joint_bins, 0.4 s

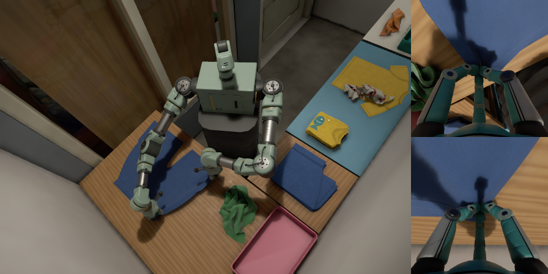R joints 65 29 -49 50 94 -114 17, 636 -343 834, 3 2 -100, 85 53 3, 1, tips 0 -7 147, 6 6 147, -8 6 144. L joints 85 4 -105 106 -127 91 -50, 371 -56 839, 0 0 -100, -61 -79 0, 2, tips 0 8 146, 10 -4 144, -7 -5 147. Torso joints 365. Base. Camera 804 192 2204, -42 -22 -88, -18 97 -16

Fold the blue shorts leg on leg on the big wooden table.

127 129 131 142 127 135 134 62 128 128 128 128 128 128 128 128 128 138 137 132 134 137 131 121 52 128 128 128 128 128 128 128 128 128 128 128 128 128
